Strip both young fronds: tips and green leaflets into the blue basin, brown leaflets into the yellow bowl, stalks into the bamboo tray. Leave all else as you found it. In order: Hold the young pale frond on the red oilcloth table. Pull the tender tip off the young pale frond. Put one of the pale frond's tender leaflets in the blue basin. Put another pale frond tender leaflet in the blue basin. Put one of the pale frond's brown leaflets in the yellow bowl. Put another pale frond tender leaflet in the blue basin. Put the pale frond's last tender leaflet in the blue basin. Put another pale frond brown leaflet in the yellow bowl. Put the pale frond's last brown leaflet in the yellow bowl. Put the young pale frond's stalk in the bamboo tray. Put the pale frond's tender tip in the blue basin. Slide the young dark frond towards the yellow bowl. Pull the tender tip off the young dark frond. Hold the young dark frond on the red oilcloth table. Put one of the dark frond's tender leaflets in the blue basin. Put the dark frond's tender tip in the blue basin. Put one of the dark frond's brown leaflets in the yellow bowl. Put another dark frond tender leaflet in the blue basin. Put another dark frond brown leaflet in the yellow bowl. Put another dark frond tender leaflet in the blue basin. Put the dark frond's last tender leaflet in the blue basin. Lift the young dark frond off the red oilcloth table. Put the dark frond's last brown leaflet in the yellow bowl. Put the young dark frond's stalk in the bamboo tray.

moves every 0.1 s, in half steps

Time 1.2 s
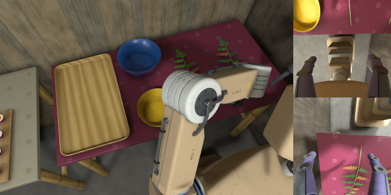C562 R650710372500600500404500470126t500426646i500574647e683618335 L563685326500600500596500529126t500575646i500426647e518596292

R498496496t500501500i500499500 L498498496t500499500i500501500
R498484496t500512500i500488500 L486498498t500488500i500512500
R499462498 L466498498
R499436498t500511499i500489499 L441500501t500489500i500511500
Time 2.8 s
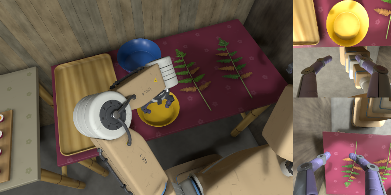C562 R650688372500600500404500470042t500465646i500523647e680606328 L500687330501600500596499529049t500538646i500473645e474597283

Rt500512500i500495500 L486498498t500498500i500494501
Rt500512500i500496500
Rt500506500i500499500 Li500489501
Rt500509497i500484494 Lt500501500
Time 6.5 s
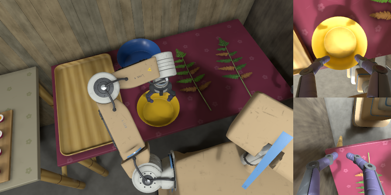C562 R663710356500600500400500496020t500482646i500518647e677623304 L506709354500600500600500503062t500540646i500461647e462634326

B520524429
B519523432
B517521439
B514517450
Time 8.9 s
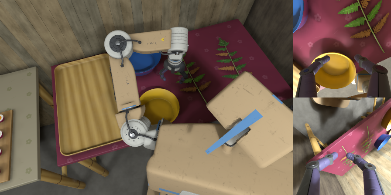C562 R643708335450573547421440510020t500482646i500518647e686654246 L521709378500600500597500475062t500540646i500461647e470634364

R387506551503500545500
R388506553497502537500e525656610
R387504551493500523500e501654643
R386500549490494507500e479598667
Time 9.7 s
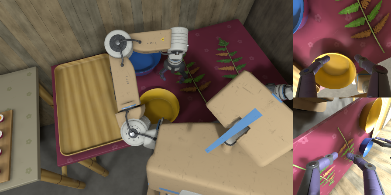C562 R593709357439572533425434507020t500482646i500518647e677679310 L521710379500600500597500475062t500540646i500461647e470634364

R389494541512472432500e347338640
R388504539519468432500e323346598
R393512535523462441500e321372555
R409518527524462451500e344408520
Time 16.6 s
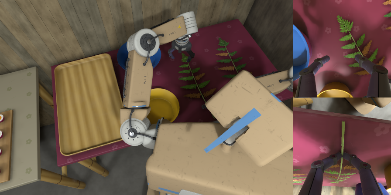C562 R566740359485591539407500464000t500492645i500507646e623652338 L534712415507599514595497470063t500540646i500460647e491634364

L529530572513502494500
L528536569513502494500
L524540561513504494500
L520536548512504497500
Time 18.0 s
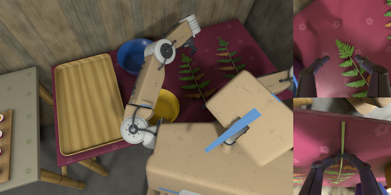C562 R566740359485591539407500464000t500492645i500507646e623652337 L542724434512596524594497467063t500540646i500460647e505651369

hold
hold
hold
L505518497500502500500
L511540499500504500500
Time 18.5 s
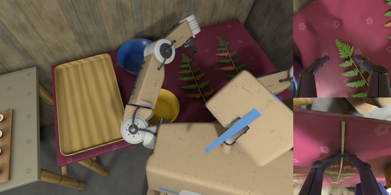C562 R566740359485591539407500464000t500492645i500507646e623652337 L542725434512596523594496466063t500540646i500460647e505651369

L513554499500504500500
L511554499500504500500
L506548499
L503538496
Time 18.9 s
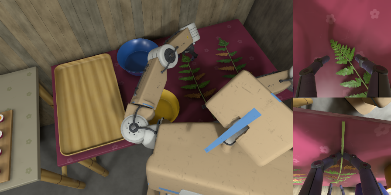C562 R566740359485591539407500464000t500492645i500507646e623652337 L545738435513597522593496463063t500540646i500460647e508660370

L500520496
hold
hold
Lt500495500i500505500
L498496496
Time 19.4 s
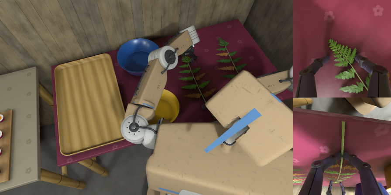C562 R566740359485591539407500464000t500492645i500507646e623652337 L545740435512597523593497464063t500540646i500460646e508661370

Lt500495500
Lt500495500i500505500
Lt500495500i500505500
Lt500495500i500505500
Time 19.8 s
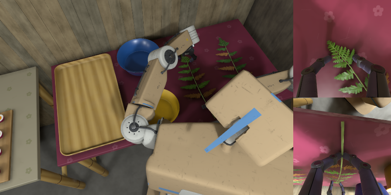C562 R566740359485591539407500464000t500492645i500507646e623652337 L545740435513597523593496463050t500533646i500467646e508661370

Lt500499500i500501500
Lt500496499i500505499
hold
Li500506499
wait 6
Lt500493499i500510499
L498498496t500490498i500513497
L497496499i500513497
L496496502t500489498i500513497
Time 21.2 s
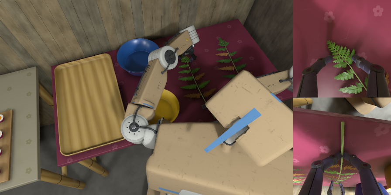C562 R566740359485591539407500464000t500492645i500507646e623652337 L545740435513597523593496463047t500532646i500469646e508661370

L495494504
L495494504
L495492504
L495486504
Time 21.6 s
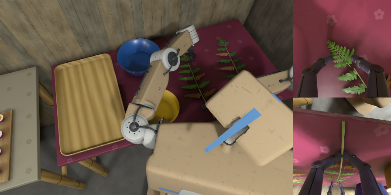C562 R566740359485591539407500464000t500492645i500507646e623652337 L544739437513597523593496463047t500531646i500468646e510663369

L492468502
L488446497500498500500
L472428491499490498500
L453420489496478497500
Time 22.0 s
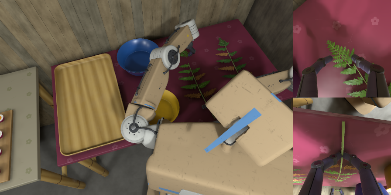C562 R566740359485591539407500464000t500492645i500507646e623652337 L541729438512597523594496466047t500531646i500468646e508657369

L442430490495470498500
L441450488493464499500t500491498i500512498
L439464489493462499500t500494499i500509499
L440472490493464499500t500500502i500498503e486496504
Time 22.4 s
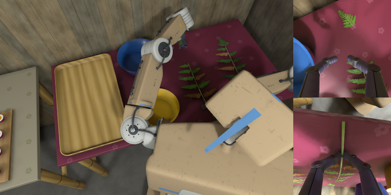C562 R566740359485591539407500464000t500492645i500507646e623652337 L529717437509597522599493491020t500520644i500483644e501648369

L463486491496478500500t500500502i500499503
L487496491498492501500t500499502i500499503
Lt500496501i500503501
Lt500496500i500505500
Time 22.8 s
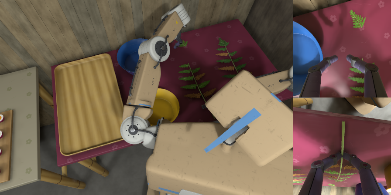C562 R566740359485591539407500464000t500492645i500507646e623652337 L524716437507598520600493502019t500518646i500482647e500648369

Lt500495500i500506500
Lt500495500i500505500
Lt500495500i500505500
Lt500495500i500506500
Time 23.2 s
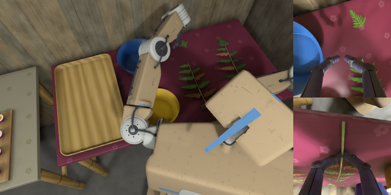C562 R566740359485591539407500464000t500492645i500507646e623652337 L524716437507598520600493502008t500512646i500488647e500648369

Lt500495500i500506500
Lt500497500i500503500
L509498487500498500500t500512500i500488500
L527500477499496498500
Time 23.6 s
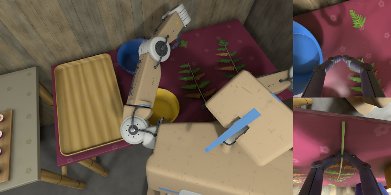C562 R566740359485591539407500464000t500492645i500507646e623652337 L525716436506598520600493502003t500510646i500491647e500648369

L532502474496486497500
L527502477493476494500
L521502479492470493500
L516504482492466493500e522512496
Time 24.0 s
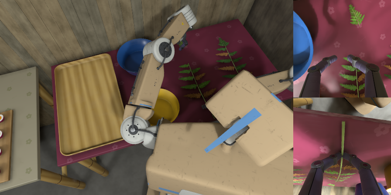C562 R566740359485591539407500464000t500492645i500507646e623652337 L531717432507598517598490518025t500521646i500480647e505649368

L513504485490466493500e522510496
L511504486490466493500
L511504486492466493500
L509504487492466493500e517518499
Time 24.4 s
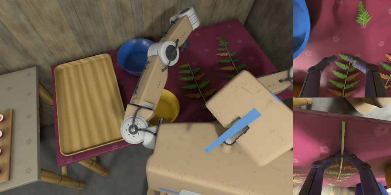C562 R566740359485591539407500464000t500492645i500507646e623652337 L534718430509599512589487544025t500521646i500480647e509651367

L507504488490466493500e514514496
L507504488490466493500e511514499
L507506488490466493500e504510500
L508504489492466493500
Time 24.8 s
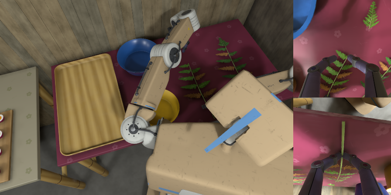C562 R566740359485591539407500464000t500492645i500507646e623652337 L536719428511599508573487567025t500521646i500480647e510653367

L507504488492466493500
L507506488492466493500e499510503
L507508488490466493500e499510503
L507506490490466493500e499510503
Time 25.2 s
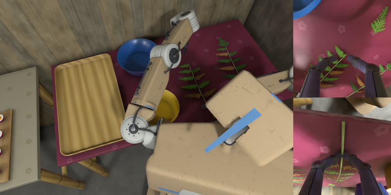C562 R566740359485591539407500464000t500492645i500507646e623652337 L538721427514599504553489584025t500521646i500480647e510654368

L508506489490466493500e497508504
L506508489492466493500
L506508489492466493500
L506510489492466493500
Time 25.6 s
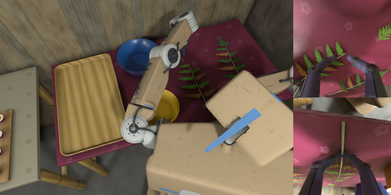C562 R566740359485591539407500464000t500492645i500507646e623652337 L540723426519598502529493596025t500521646i500480647e510656368

L506512489490468493500e495512503
L506512489490466493500e487506506
L506514489492466493500e482506508
L504518489492466493500e478510510
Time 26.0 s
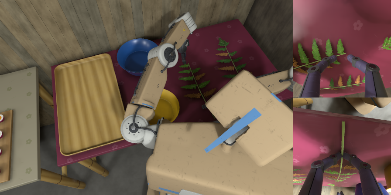C562 R566740359485591539407500464000t500492645i500507646e623652337 L541727425523597500503499600025t500521646i500480647e507657370

L505532491493474494500e477516508
L505552491496486497500e481528511
L503554492
L501544493
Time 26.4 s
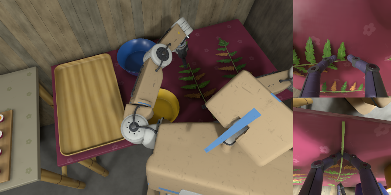C562 R566740359485591539407500464000t500492645i500507646e623652337 L543737424526597500490502600025t500521646i500479647e503662372

L499526494
L499510494
hold
hold
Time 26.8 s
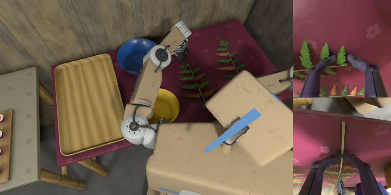C562 R566740359485591539407500464000t500492645i500507646e623652337 L543740424526597500490502600024t500521646i500480647e502664372

L499498494t500495500i500505500
L499496494
Lt500495500i500501500
Lt500495500
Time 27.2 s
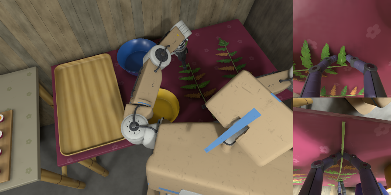C562 R566740359485591539407500464000t500492645i500507646e623652337 L543740424526597500490502600019t500517646i500481647e502664372

Lt500498499i500505498
Lt500498499i500509498
Lt500498499
Lt500497499
Li500506498
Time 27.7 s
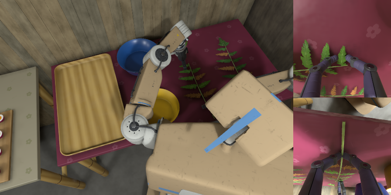C562 R566740359485591539407500464000t500492645i500507646e623652337 L543740424526597500491502600017t500517646i500483647e502664372

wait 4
L499496494
hold
hold
hold
Lt500493497i500511496
L498498496i500512496
L497496499t500493497
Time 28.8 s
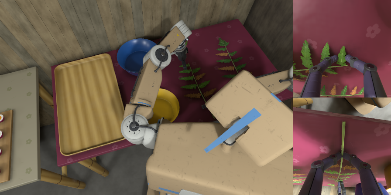C562 R566740359485591539407500464000t500492645i500507646e623652337 L543740424526597500491502600016t500516646i500483647e502664372

L496496500
L495494503
L496494502
L497492504
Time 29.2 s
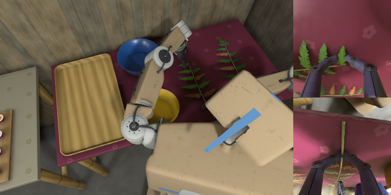C562 R566740359485591539407500464000t500492645i500507646e623652337 L542740426526597500491502600016t500516646i500483647e505664372

L495486504
L496468502
L494448496
L480424496501500502500
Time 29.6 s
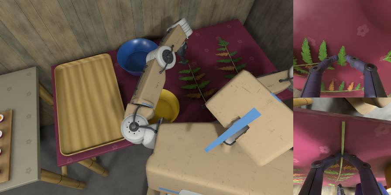C562 R566740359485591539407500464000t500492645i500507646e623652337 L541733427526597500491502600016t500516646i500483647e506661371

L464410499502500504500
L443418500504500509500
L424436503506500513500
L408460506506500517500e473472499
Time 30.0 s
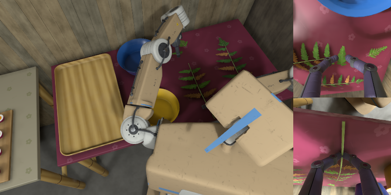C562 R566740359485591539407500464000t500492645i500507646e623652337 L529716429520598504491498600016t500516646i500483647e500649369

L401486506507502519500e466484503
L400506507508502518500e454494506
L397522506508500516500e444502508
L403534506505500515500e444508508
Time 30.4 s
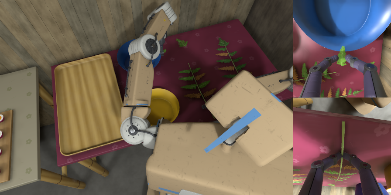C562 R566740359485591539407500464000t500492645i500507646e623652337 L507717432508599509492492599016t500516646i500483647e489646371

L410544507507500514500
L415554507505500511500
L421560506503500505500
L440554504502500504500e472546511
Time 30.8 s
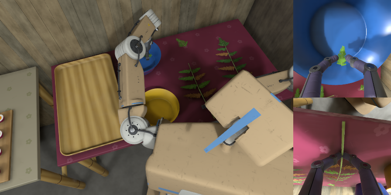C562 R566740359485591539407500464000t500492645i500507646e623652337 L488729435501599512493488599016t500516646i500483647e476651372

L463540502
L481520498
L494504496
hold
